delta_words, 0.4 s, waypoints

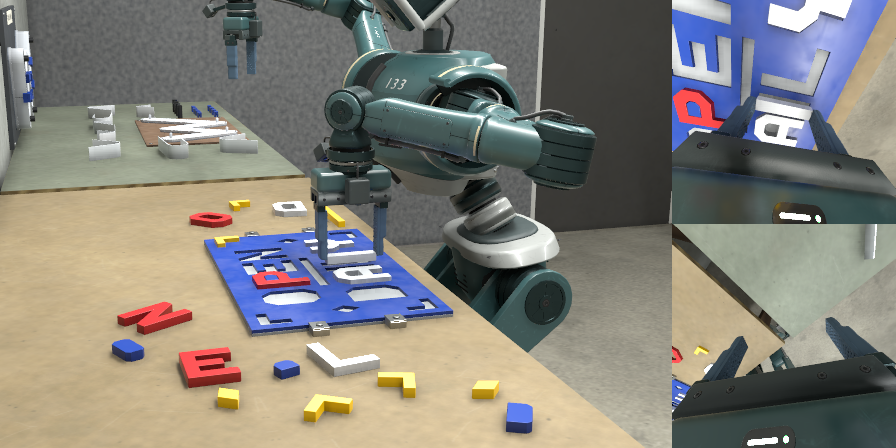R -212 192 2153, 0 100 0, 25 0 97, 110. L 21 383 1354, 0 100 0, 97 0 26, 75. Base. Camera 422, 0 25 97, 100 0 0

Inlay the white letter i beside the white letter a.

L right 1 down 7 close 6 B500500500
